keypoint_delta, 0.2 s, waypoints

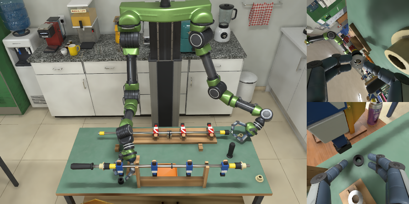R -210 1123 773, -35 74 -57, -86 -1 51, 47, tips 0 -33 146, 12 31 146, -12 31 147. L 459 1112 1065, -98 18 0, 14 73 -67, 23, tips 0 20 129, 12 -20 131, -12 -20 131. Base. Camera 2022, -2 62 78, 100 3 0

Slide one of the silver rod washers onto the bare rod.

R500500500504500498496500502i500500500m500500500 L489501501497487507501509488t500495497i500503499m500503498 B500500500
